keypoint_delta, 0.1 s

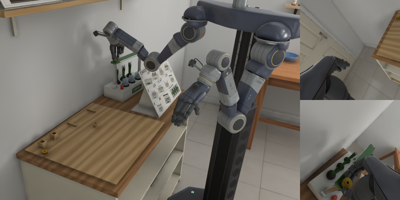R -193 558 1680, 0 100 0, 22 0 98, 21, tips 15 28 124, 24 64 126, 6 64 125, -10 43 56, -22 42 51. L 162 510 900, 0 100 0, 81 0 59, 96, tips 15 12 123, 21 -106 124, 4 -106 125, -13 -107 122, -28 -104 102. Base. Camera 835, 2 45 89, 100 -5 0

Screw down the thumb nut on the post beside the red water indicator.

R499498501507501494492501505t500498500i500502500m500502500r500500500l501499501 L500500500 B500500500
